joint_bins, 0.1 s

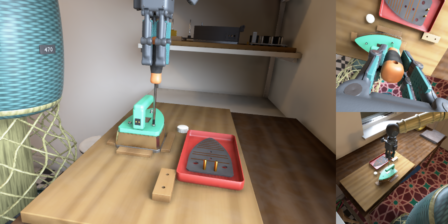R joints 127 40 62 120 -66 -75 62, 603 -99 235, 0 0 -100, 15 -99 0, 31. Torso joints 547. Camera 798 -593 280, -29 90 -31, 94 32 5

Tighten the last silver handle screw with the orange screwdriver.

130 126 125 128 130 130 168 58 128
